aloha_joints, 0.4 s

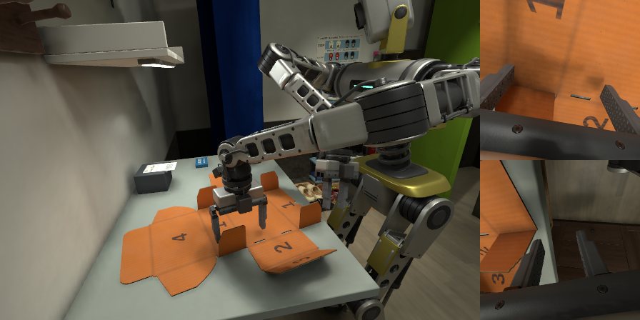R joints 109 -12 -122 120 -119 47 50, 253 107 41, 21 30 -93, -97 -8 -25, 42. L joints 91 22 -110 74 96 -70 -31, 524 120 32, 1 0 -100, -99 -15 -1, 110. Torso joints 424. Base. Camera 617 600 412, -20 -91 -36, -97 24 -7
[1.580, 0.388, -1.928, 1.286, 1.677, -1.229, -0.540, 1.00, 1.904, -0.216, -2.132, 2.095, -2.078, 0.817, 0.867, 0.38, 0.424, 0.000, 0.000, 0.000]

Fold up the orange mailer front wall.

[1.564, 0.382, -1.932, 1.274, 1.670, -1.216, -0.541, 1.00, 1.876, -0.203, -2.133, 2.080, -2.086, 0.828, 0.843, 0.38, 0.424, 0.000, 0.000, 0.000]
